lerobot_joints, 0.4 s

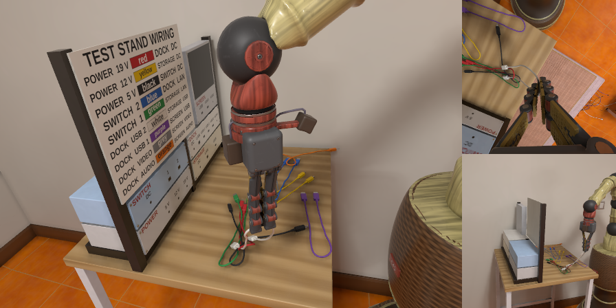R joints -20 3 24 91 1 61 -2, 538 189 205, 0 1 -100, -37 93 1, 3. Torso joints 115. Base. Camera 515 573 549, 14 -87 -48, -99 -10 -10
{"j1.pos": -20.1, "j2.pos": 3.3, "j3.pos": 24.2, "j4.pos": 91.4, "j5.pos": 0.6, "j6.pos": 60.5, "j7.pos": -1.7, "grip.pos": 2, "t1.pos": 115.2, "forward.pos": 0.0, "left.pos": 0.0, "turn_left.pos": 0.0}

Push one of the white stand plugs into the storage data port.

{"j1.pos": -17.1, "j2.pos": 3.6, "j3.pos": 21.2, "j4.pos": 88.1, "j5.pos": 0.5, "j6.pos": 66.5, "j7.pos": -4.7, "grip.pos": 0, "t1.pos": 115.3, "forward.pos": 0.3, "left.pos": 0.0, "turn_left.pos": 0.0}
